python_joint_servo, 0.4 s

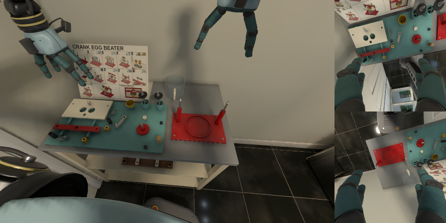R joints 134 -7 -127 39 -33 102 128, 519 -10 419, 0 0 -100, 0 100 0, 112, tips 19 -66 131, 19 66 131, -19 66 131, -19 -66 131. L joints 13 111 4 106 -65 101 -73, 369 432 330, 0 0 -100, 0 -100 0, 112, tips 19 66 131, 19 -66 131, -19 -66 131, -19 66 131. Torso joints 731. Base. Camera 127 25 585, 60 19 -78, 30 -95 0
right.servo_j([2.335, -0.126, -2.209, 0.685, -0.569, 1.787, 2.236])
right.gripper.move(0.112)
right.move_thumb(0.019, -0.066, 0.131)
right.move_index(0.019, 0.066, 0.131)
right.move_middle(-0.019, 0.066, 0.131)
right.move_ring(-0.019, -0.066, 0.131)
left.servo_j([0.235, 1.933, 0.073, 1.852, -1.136, 1.764, -1.278])
left.gripper.move(0.112)
left.move_thumb(0.019, 0.066, 0.131)
left.move_index(0.019, -0.066, 0.131)
left.move_middle(-0.019, -0.066, 0.131)
left.move_ring(-0.019, 0.066, 0.131)
torso.move(0.731)
base.move(0.000, 0.000, 0.000)

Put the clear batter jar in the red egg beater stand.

right.servo_j([2.351, -0.134, -2.202, 0.701, -0.564, 1.785, 2.255])
left.servo_j([0.298, 1.910, 0.027, 1.856, -1.153, 1.783, -1.287])
base.move(0.044, -0.058, -0.070)
